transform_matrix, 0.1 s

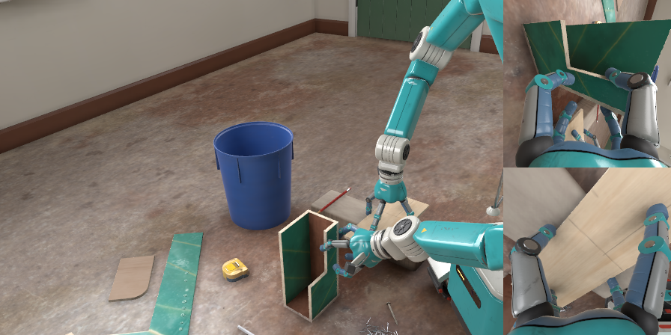R 298 -352 96, 0 1 -100, -71 70 1, 104, tips 0 -61 123, 91 0 113, 0 57 123, -89 0 114. L 472 -152 161, 58 -58 -57, 78 22 58, 60, tips 0 42 123, 32 0 122, 0 -32 122, -39 0 123. Camera 631 722 885, 2 -88 -48, -100 3 -9
right matrix: -0.703 -0.711 -0.002 0.298 -0.711 0.703 0.007 -0.352 -0.004 0.006 -1.000 0.096; gripper: 0.104; thumb: 0.000 -0.061 0.123; index: 0.091 0.000 0.113; middle: 0.000 0.057 0.123; ring: -0.089 0.000 0.114
left matrix: 0.215 0.783 0.584 0.472 0.785 0.217 -0.580 -0.152 -0.581 0.583 -0.568 0.161; gripper: 0.060; thumb: 0.000 0.042 0.123; index: 0.032 0.000 0.122; middle: 0.000 -0.032 0.122; ring: -0.039 0.000 0.123

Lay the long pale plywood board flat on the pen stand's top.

right matrix: -0.704 -0.710 -0.006 0.298 -0.710 0.704 0.008 -0.353 -0.002 0.010 -1.000 0.094; gripper: 0.089; thumb: 0.000 -0.036 0.122; index: 0.085 0.000 0.117; middle: 0.000 0.021 0.118; ring: -0.086 0.000 0.117
left matrix: 0.215 0.784 0.583 0.472 0.786 0.216 -0.580 -0.152 -0.580 0.583 -0.569 0.161; gripper: 0.046; thumb: 0.000 0.036 0.122; index: 0.033 0.000 0.122; middle: 0.000 -0.033 0.122; ring: -0.032 -0.001 0.122
